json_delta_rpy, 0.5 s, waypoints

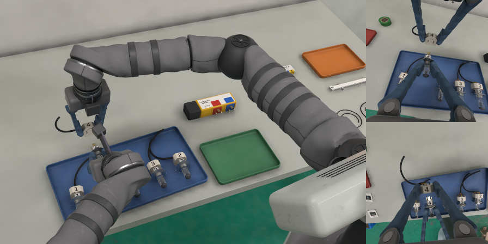R 669 -253 136, 14 -10 -99, -56 -83 0, 34. L 595 -202 113, 63 -41 -66, -55 -83 -1, 15. Camera 114 359 1056, 29 -61 -74, -86 -50 8

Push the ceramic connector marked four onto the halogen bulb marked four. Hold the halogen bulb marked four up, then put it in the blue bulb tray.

{"right": {"position": {"x": -4.8, "y": 4.0, "z": -2.6}, "rotation": {"roll": 0.2, "pitch": 0.2, "yaw": 0.0}, "grip": 0.20}, "left": {"position": {"x": 2.0, "y": -0.8, "z": 2.2}, "rotation": {"roll": 0.4, "pitch": 0.4, "yaw": -0.4}, "grip": 0.00}}
